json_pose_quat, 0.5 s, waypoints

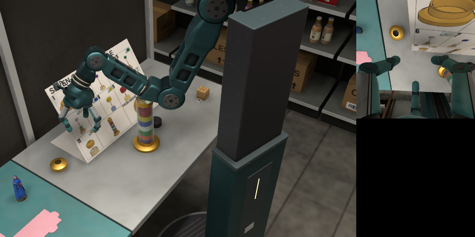R 306 350 177, 0 0 -100, -16 -99 0, 77, tips 0 -47 152, 41 23 152, -41 23 153. Base. Camera -727 801 1114, 59 -49 -64, -63 -78 1
{"arm": {"position": [0.306, 0.350, 0.177], "rotation": [0.001, -0.997, 0.079, 0.001], "gripper": 0.077, "thumb": [0.000, -0.047, 0.152], "index": [0.041, 0.023, 0.152], "middle": [-0.041, 0.023, 0.153]}, "base": [0.000, 0.000, 0.000]}

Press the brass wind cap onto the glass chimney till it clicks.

{"arm": {"position": [0.303, 0.351, 0.178], "rotation": [0.001, -0.997, 0.078, -0.001], "index": [0.041, 0.024, 0.152]}, "base": [0.023, 0.000, 0.001]}
